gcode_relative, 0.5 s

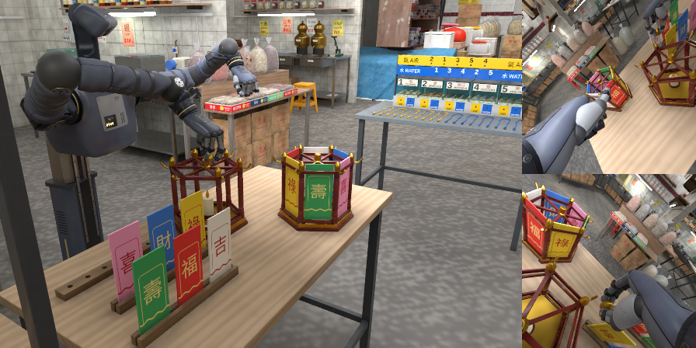R 536 -96 274, 0 0 -100, 100 0 0, 10, tips 15 32 124, 24 56 125, 7 58 125, -10 42 56, -22 42 50. L 446 339 353, 0 0 -100, -87 50 0, 0, tips 55 -100 78, 23 -46 56, 5 -45 55, -12 -42 50, -29 -47 62. Base. Camera 1112 -1145 652, -35 87 -34, 93 37 -1

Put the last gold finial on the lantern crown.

T1 G91 G1 X-0.3 Y0.0 Z0.1 A0.0 B0.0 C0.0 S0.0
T2 M100 (middle) 0.0 0.2 -0.9
T2 M100 (ring) 0.0 -0.6 -1.5
M100 (base) -97.4 -0.2 0.3
